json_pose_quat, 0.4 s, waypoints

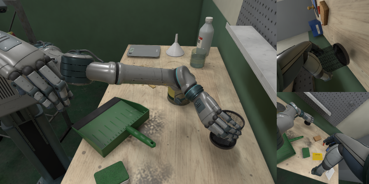R 493 142 1243, 0 0 -100, 79 61 0, 93, tips 15 -10 122, 21 103 119, 4 105 123, -13 105 119, -28 101 98. L 700 572 1012, 69 58 -42, -64 76 0, 73, tips 16 -2 123, 21 -90 122, 4 -89 123, -13 -87 120, -28 -85 106. Camera 834 139 1461, -64 44 -63, 59 80 -4
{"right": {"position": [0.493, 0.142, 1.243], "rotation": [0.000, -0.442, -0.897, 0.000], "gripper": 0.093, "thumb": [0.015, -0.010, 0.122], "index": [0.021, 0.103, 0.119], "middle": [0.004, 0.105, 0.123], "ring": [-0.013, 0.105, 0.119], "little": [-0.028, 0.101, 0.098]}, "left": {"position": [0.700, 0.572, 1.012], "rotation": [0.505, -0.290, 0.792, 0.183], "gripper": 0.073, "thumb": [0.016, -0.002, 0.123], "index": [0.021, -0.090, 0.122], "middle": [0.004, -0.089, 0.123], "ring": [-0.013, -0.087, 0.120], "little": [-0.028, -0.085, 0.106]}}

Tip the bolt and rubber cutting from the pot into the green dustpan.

{"left": {"position": [0.655, 0.536, 1.041], "rotation": [0.514, -0.238, 0.811, 0.147], "gripper": 0.058, "thumb": [0.017, -0.026, 0.121], "index": [0.020, -0.070, 0.122], "middle": [0.004, -0.088, 0.123], "ring": [-0.013, -0.086, 0.120]}}
